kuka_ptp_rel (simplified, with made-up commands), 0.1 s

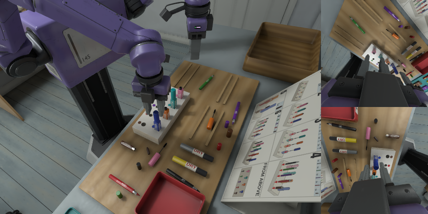R joints 151 -2 30 99 3 -65 116, 473 -55 160, 0 0 -100, -89 -46 0, 30. L joints 132 41 67 103 -24 -109 131, 461 154 249, 0 0 -100, 64 -77 0, 30. Torso joints 658. Base. Camera 773 -312 610, -49 46 -74, 74 67 -7

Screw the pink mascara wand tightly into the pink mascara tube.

R: PTP_REL {A1 -2.13, A2 -0.23, A3 -2.10, A4 -0.62, A5 -0.82, A6 2.41, A7 1.18}
L: PTP_REL {A1 0.07, A2 0.07, A3 0.01, A4 -0.03, A5 0.11, A6 -0.11, A7 -0.02}
